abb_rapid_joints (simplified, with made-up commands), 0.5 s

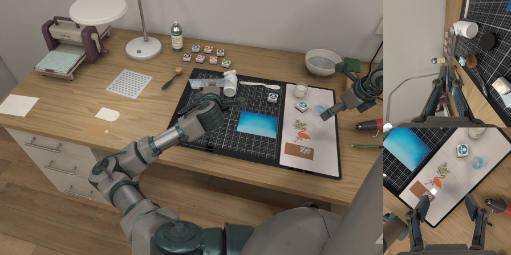R joints 133 48 -116 107 -78 63 20, 564 -196 148, 29 20 -94, 57 -82 0, 71. L joints 66 44 -53 122 11 -76 -29, 643 192 162, 94 -1 -34, -34 1 -94, 2. Torso joints 197. Base. Camera -63 185 788, 64 8 -77, 9 -100 -2
T_ROB_R: MoveAbsJ [132.6,48.4,-116.2,106.9,-78.5,63.1,19.7], v10, fine, tool0;
T_ROB_R: g_MoveTo 71.0;
T_ROB_L: MoveAbsJ [66.0,44.4,-53.1,121.8,11.1,-76.1,-29.1], v10, fine, tool0;
T_ROB_L: g_MoveTo 1.5;
Set_torso [197.1];
Set_base [0.0,0.0,0.0];

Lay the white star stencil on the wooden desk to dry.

T_ROB_R: MoveAbsJ [132.7,48.4,-116.1,106.9,-78.5,63.3,19.7], v10, fine, tool0;
T_ROB_L: MoveAbsJ [64.0,55.6,-47.9,114.4,11.8,-73.3,-24.9], v400, fine, tool0;
T_ROB_L: g_MoveTo 0.0;
Set_torso [196.0];
Set_base [0.1,-0.3,0.0];
